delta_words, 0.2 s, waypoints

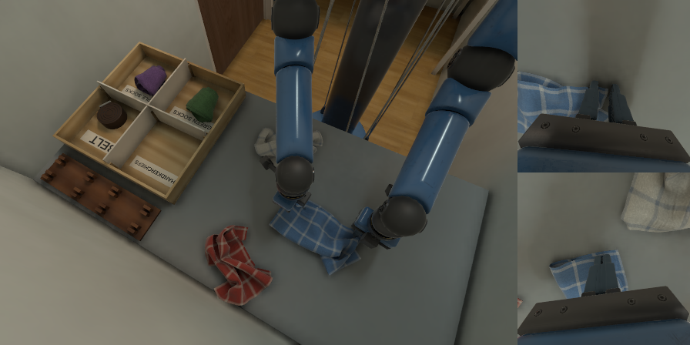R 57 701 202, 3 100 7, 58 -7 81, 2. L 249 716 106, 0 100 0, 81 0 -59, 21. Base. Camera 731, -4 93 37, 100 4 0

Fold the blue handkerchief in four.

R right 0 close 2 L right 4 up 1 near 3 tipaway 0 open 8 B500500500
